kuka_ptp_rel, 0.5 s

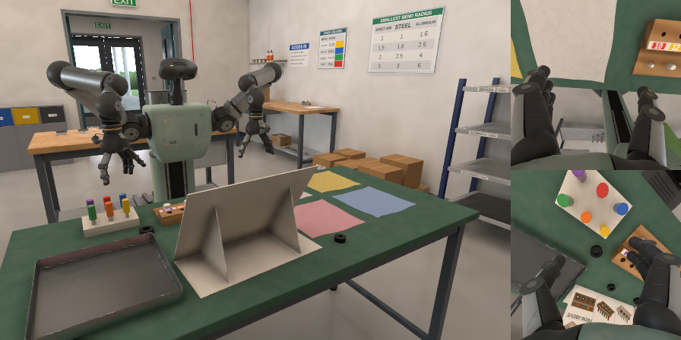R joints 156 43 -146 106 -75 40 6, 483 -345 202, 0 1 -100, -65 76 1, 96, tips 0 -58 145, 23 56 147, 0 56 147, -23 102 130. L joints 152 41 -129 122 -73 40 -108, 428 228 196, 0 0 -100, 0 -100 0, 126, tips 0 76 145, 23 -74 147, 0 -74 147, -23 -74 147. Torso joints 600. Base. Camera 1600 -456 537, -82 48 -30, 50 86 0

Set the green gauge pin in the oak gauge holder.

R: PTP_REL {A1 0.64, A2 8.75, A3 0.07, A4 -1.16, A5 -8.04, A6 -5.76, A7 -25.94}
R: GRIP(81.6)
R: SET_thumb({thumb_x 0.0, thumb_y 5.6, thumb_z 0.7})
R: SET_index({index_x 0.0, index_y -7.5, index_z -0.1})
R: SET_middle({middle_x 0.0, middle_y -7.5, middle_z -0.1})
L: PTP_REL {A1 0.20, A2 -0.01, A3 -0.01, A4 -0.17, A5 -0.17, A6 0.25, A7 -0.24}
SET_torso({t1 -1.9})
